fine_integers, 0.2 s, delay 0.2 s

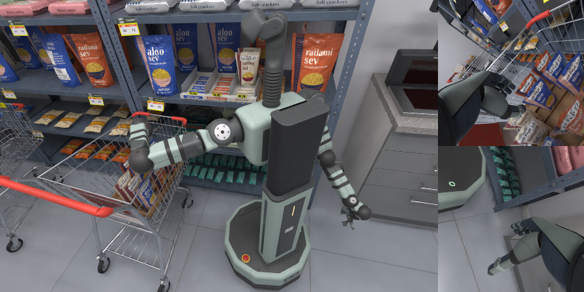R -214 -354 448, -19 -13 -97, 94 -30 -14, 81, tips 13 -10 103, 18 89 104, 3 90 105, -11 90 102. L 458 515 833, 13 4 -99, -82 -55 -13, 37, tips 13 -14 104, 18 -64 105, 3 -64 105, -11 -65 102. Base. Camera -583 460 1631, 70 -26 -67, -41 -91 -8
-21413,-35430,44756,-24983,-18533,3616,8060,1254,-1037,10328,1775,8901,10426,331,8964,10528,-1054,8992,10217,45826,51494,83348,-26794,14382,-1528,3741,1276,-1416,10432,1781,-6415,10501,283,-6418,10495,-1099,-6462,10237,0,0,0

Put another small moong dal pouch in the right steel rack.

-21394,-35452,44742,-24986,-18534,3617,8060,1251,-1033,10330,1776,8897,10428,329,8961,10529,-1056,8988,10219,41817,59405,78968,-28129,12301,-795,3718,1296,-1437,10433,1778,-6421,10499,286,-6424,10491,-1095,-6432,10233,27,3,-1
